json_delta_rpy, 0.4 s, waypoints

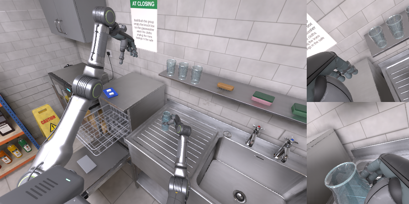R 867 65 115, 6 84 -54, 100 -8 -1, 63, tips 18 16 148, 24 97 149, 4 96 149, -15 95 144, -33 93 130. L 733 268 630, 0 0 -100, -100 0 0, 114, tips 18 13 147, 25 -124 148, 5 -124 149, -15 -125 145, -33 -123 122. Camera 95 -263 913, 70 40 -59, 49 -87 -1

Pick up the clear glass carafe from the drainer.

{"right": {"position": {"x": -65.0, "y": -150.7, "z": 19.5}, "rotation": {"roll": 15.7, "pitch": 16.8, "yaw": -9.7}, "grip": 0.42, "thumb": {"thumb_x": 1.7, "thumb_y": 29.9, "thumb_z": -5.1}, "index": {"index_x": -0.2, "index_y": -15.5, "index_z": -1.7}, "middle": {"middle_x": 0.6, "middle_y": -10.3, "middle_z": -1.9}, "ring": {"ring_x": 0.4, "ring_y": -3.5, "ring_z": -0.5}, "little": {"little_x": 0.1, "little_y": 0.7, "little_z": 0.0}}, "left": {"position": {"x": -1.1, "y": -1.1, "z": 0.7}, "rotation": {"roll": 0.1, "pitch": -0.1, "yaw": 0.0}}}
